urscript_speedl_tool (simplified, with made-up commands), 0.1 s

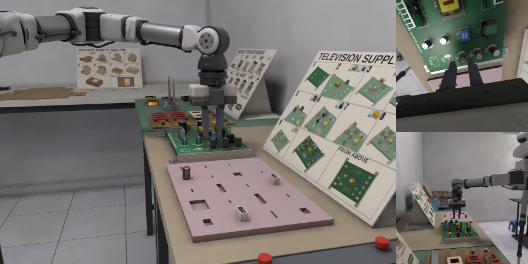R 36 212 816, 0 100 0, 98 0 22, 23. Base. Camera 279, 0 25 97, 100 0 0

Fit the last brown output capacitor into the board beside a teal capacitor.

speedl(in_tool([-0.133, -0.085, -0.022, 0.00, 0.00, 0.00]), a=5)
rq_move(187)
set_base([0.000, 0.000, 0.00])
